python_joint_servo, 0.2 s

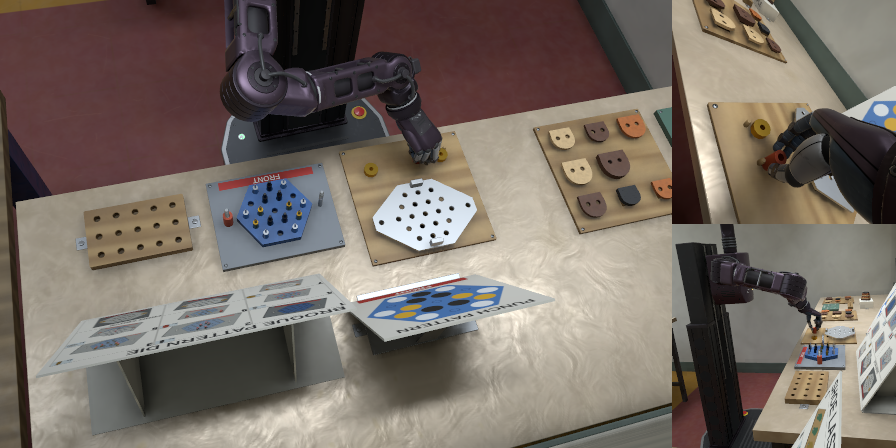R joints 78 19 -109 118 29 -67 84, 411 80 838, 3 2 -100, 84 54 4, 13, tips 13 26 105, 20 52 105, 5 51 106, -8 34 56, -18 33 50. Torso joints 645. Base. Camera 964 -362 1908, -38 20 -90, 29 95 9
arm.servo_j([1.361, 0.328, -1.897, 2.058, 0.497, -1.176, 1.466])
arm.gripper.move(0.013)
arm.move_thumb(0.013, 0.026, 0.105)
arm.move_index(0.020, 0.052, 0.105)
arm.move_middle(0.005, 0.051, 0.106)
arm.move_ring(-0.008, 0.034, 0.056)
arm.move_little(-0.018, 0.033, 0.050)
torso.move(0.645)
base.move(0.000, 0.000, 0.000)

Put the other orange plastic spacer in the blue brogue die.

arm.move_thumb(0.013, 0.025, 0.104)
arm.move_index(0.020, 0.048, 0.105)
arm.move_middle(0.005, 0.052, 0.106)
arm.move_ring(-0.008, 0.034, 0.055)
